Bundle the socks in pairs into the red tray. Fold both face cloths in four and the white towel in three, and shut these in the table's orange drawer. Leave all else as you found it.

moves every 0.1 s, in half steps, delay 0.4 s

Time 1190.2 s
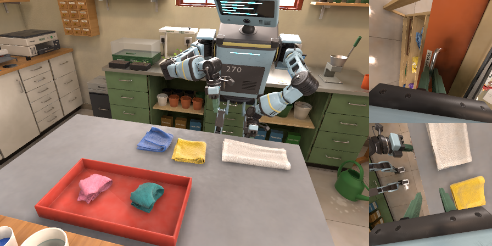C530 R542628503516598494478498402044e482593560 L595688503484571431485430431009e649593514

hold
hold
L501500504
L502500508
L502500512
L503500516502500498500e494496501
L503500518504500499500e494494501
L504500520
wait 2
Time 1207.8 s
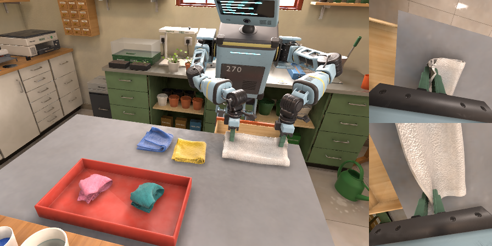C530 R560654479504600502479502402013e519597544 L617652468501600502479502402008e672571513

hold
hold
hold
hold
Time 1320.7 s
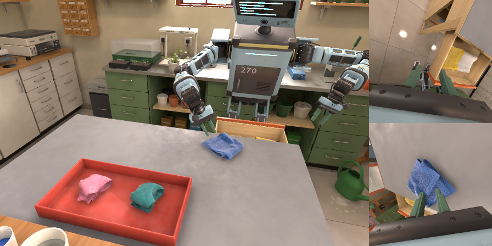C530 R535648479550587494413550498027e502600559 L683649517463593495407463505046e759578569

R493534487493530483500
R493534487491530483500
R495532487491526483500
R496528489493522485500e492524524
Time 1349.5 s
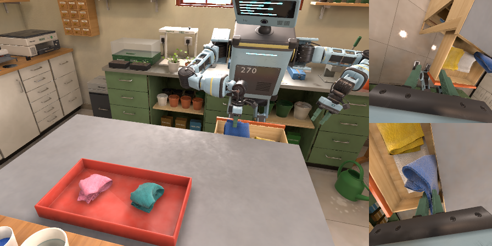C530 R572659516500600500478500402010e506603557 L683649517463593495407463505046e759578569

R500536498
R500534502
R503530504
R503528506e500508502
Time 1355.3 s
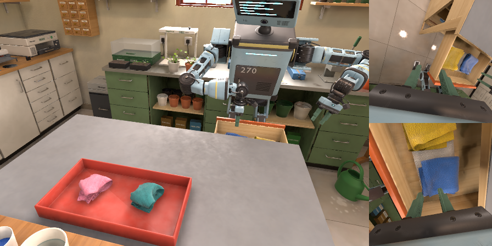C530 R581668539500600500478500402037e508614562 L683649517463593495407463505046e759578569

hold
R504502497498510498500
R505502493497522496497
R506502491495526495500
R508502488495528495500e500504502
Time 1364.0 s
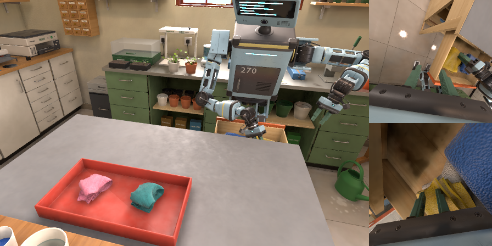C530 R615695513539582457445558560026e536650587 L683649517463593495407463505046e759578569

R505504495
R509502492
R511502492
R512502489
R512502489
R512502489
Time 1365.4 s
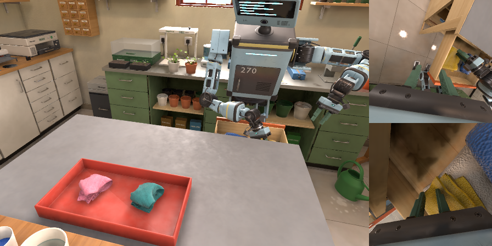C530 R621695509538582458444557561027e542650583 L683649517463593495407463505046e759578569

R502490498e493496493
R498484500
R497482505500498498500
R492478510500496498500
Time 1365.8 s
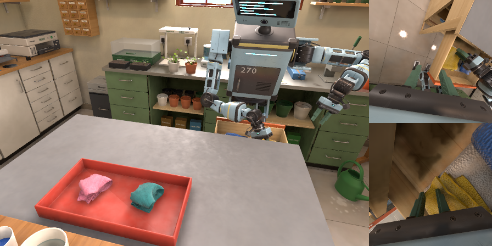C530 R622695508538582458444557561027e544650582 L683649517463593495407463505046e759578569

R485478517500494498500
R479474527498488498500
R476474535495484497500
R473478538495482497500
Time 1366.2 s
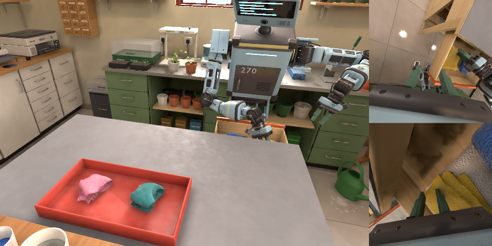C530 R622690509539582458444558560027e541649581 L683649517463593495407463505046e759578569

R473484540497480496500
R475492537497480494500
R476500535497482494500
R477506537497482494500e451486522
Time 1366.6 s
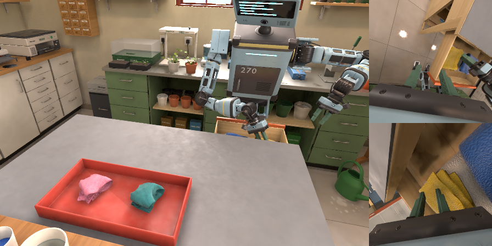C530 R617685515545580460440560552027e532648585 L683649517463593495407463505046e759578569

R479508537497482494500e453484519
R480508532497484494500e459484520
R483506528497488494500e467488519
R491504516497492496500
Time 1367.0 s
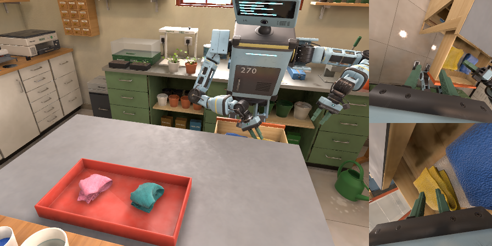C530 R611685523553577465435564542027e521646590 L683649517463593495407463505046e759578569

hold
hold
hold
R505506507500496502503
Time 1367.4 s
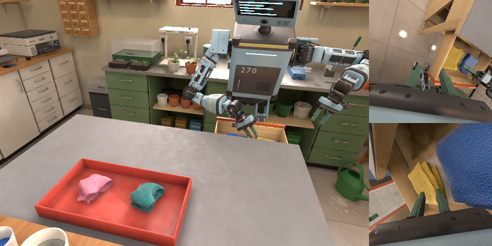C530 R608686529559574469434567535027e515644593 L683649517463593495407463505046e759578569

R511512512501490504505
R515516515503486504500
R515516515503486504500
R514514511500488502500
R514514508500490502500
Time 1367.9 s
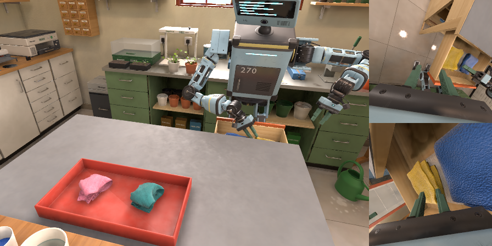C530 R608686530559575470433567533027e514643593 L683649517463593495407463505046e759578569

R513512506500492502500
R513510504500494500503
R513510502500496500500
R512508500
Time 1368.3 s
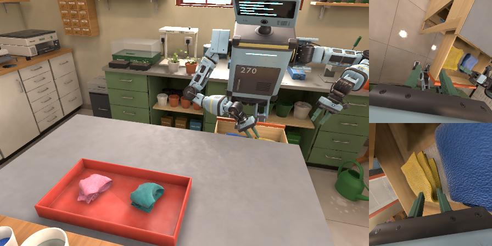C530 R611690533560576476429565528032e516643591 L683649517463593495407463505046e759578569

R510508500500498500500
R508508500500496500500
R504504501
hold
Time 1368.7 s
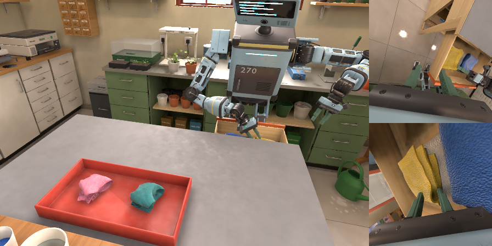C530 R614692533561577479427564524035e518644589 L683649517463593495407463505046e759578569

hold
R498494500
R498490500
R500492500
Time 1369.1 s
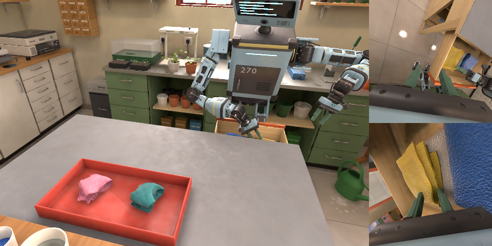C530 R616693534561577480427564523035e519644588 L683649517463593495407463505046e759578569

R504498499
R510500498
R514500497
R516502497
R513502495
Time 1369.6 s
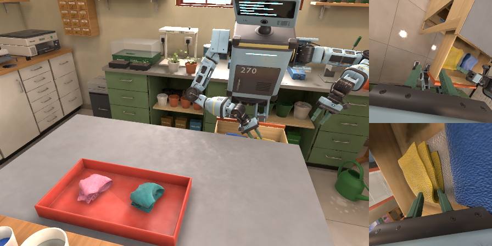C530 R615692534561577480427564523035e519644588 L683649517463593495407463505046e759578569

R511504496
R509502496
R506502497
hold
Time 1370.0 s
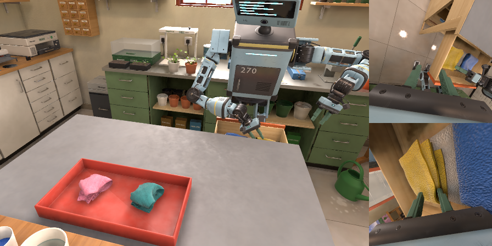C530 R618692533561577480427564523035e521645587 L683649517463593495407463505046e759578569

hold
hold
R498502500500500500493
R496504503500500500486
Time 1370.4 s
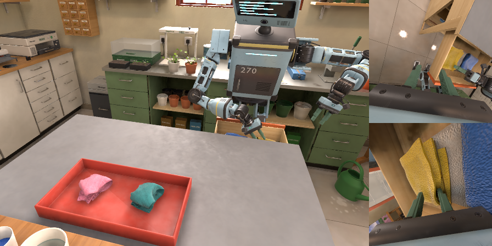C530 R620693532561577480427564523035e523645587 L683649517463593495407463505046e759578569

R496506503
R496508501500500500492
R494508501
R494506503502500500494
R494506503
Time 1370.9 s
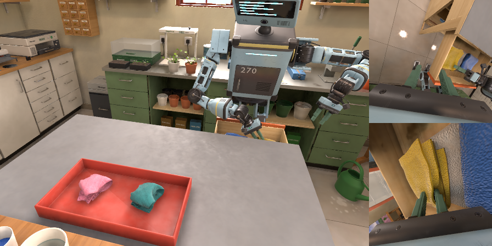C530 R619693533561577480427564523021e523645587 L683649517463593495407463505046e759578569

R494506501500500500500
R494506501
R496506501
hold
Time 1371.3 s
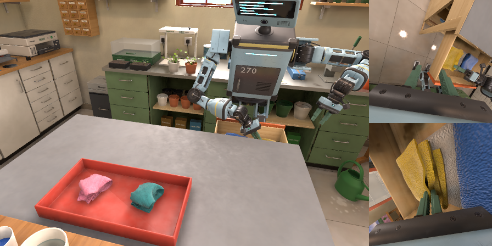C530 R619695533561577481427564523006e522645587 L683649517463593495407463505046e759578569

hold
hold
R496496503
R493492507
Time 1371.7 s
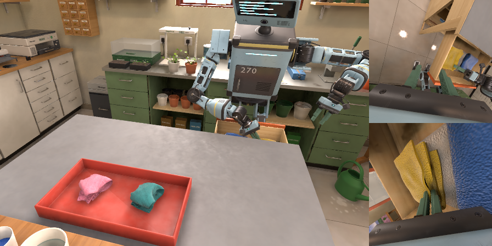C530 R617696533561577481427564523006e522645588 L683649517463593495407463505046e759578569

R491490508
R490492510
R492492510
R492494512e487494505
R494496513e487494505
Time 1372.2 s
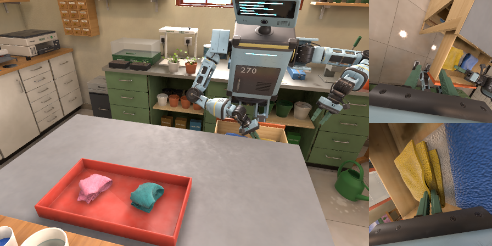C530 R617695534561577481427564523006e521645589 L683649517463593495407463505046e759578569

R492498514
R495498515
R495498515
R493500516
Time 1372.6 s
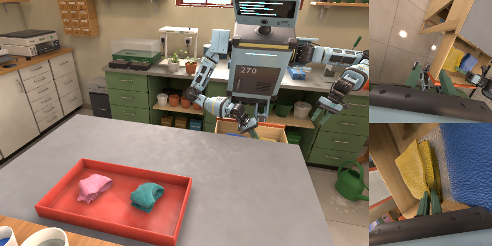C530 R615693536561577481427564523006e518644590 L683649517463593495407463505046e759578569

R493500516
R495502515
R496502513
hold
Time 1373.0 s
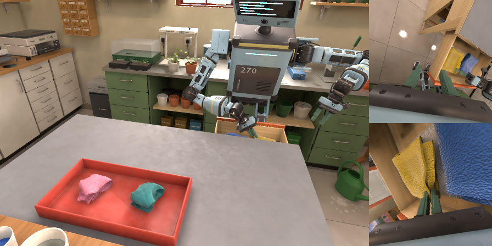C530 R613693540561577481427564523006e516644592 L683649517463593495407463505046e759578569

R498500502
hold
hold
hold
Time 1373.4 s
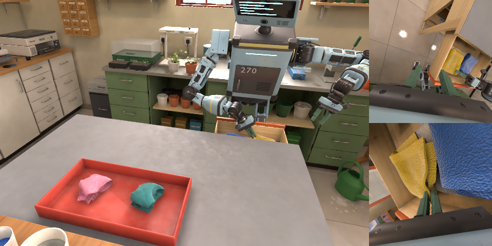C530 R612693542561577481427564523006e515644595 L683649517463593495407463505046e759578569

hold
R503500495
R504502491
R504502489
R502502489
R502504489
R502504491
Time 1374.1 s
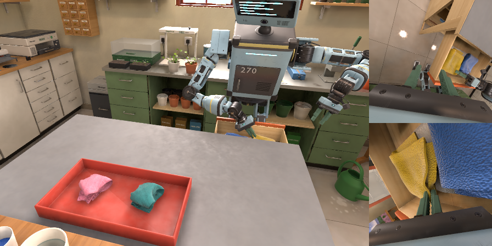C530 R612693542561577481427564523006e515644595 L683649517463593495407463505046e759578569

R503502493
hold
hold
hold
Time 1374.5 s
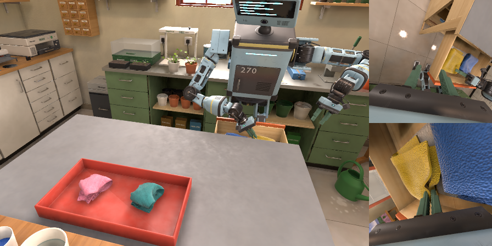C530 R613694540561577481427564523006e516644593 L683649517463593495407463505046e759578569

R502494500500498498500
R504490499
R506486499497496496500
R508484498497494496500
R506484497499494496500
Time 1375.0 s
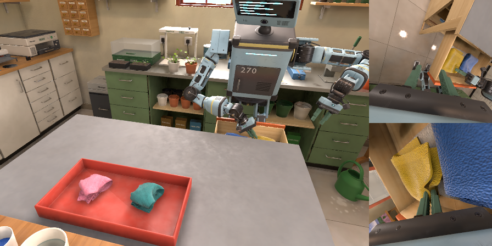C530 R613694539561577481427564523006e516644592 L683649517463593495407463505046e759578569

R506482497499492496500
R506484497499492496500
R506484497499492496500
R505486495499492496500
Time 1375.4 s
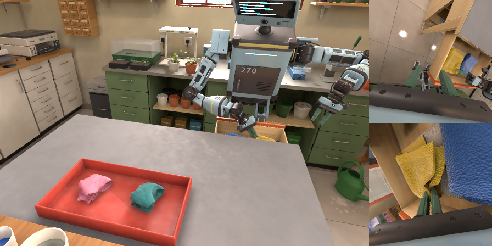C530 R614691539564575482428566520006e516644591 L683649517463593495407463505046e759578569

R505488495499492496500
R504492497
hold
hold
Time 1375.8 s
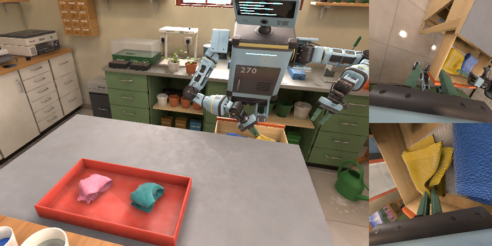C530 R616688538567573485429568516006e515642589 L683649517463593495407463505046e759578569

hold
hold
hold
R501502494500500502500
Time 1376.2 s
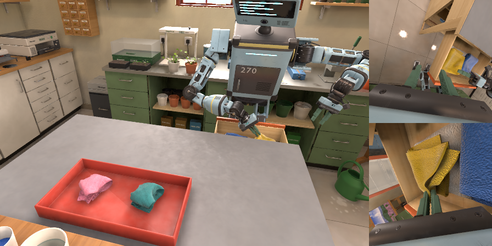C530 R616686537568572487429570513006e515641587 L683649517463593495407463505046e759578569

R502504489
R504506487500500502500
R503506485501500504500
R505506485501500504500
R505506485501500504500
R504508487501500504500
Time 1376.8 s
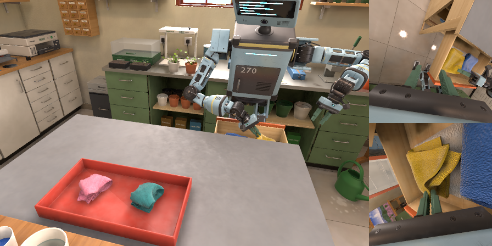C530 R617687536568573487429569513006e516641586 L683649517463593495407463505046e759578569

R504508487
R504510487500500502500
R503510485501500504500
R502510487
